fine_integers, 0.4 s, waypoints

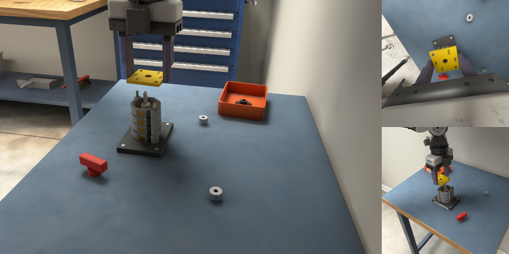R 693 -248 127, 0 0 -100, 89 -46 0, 58. Camera 627 -784 322, 23 84 -49, 97 -25 3
69303,-24787,12672,26840,16294,27,5841

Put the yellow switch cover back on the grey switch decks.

68437,-26810,11837,26255,17222,28,4865
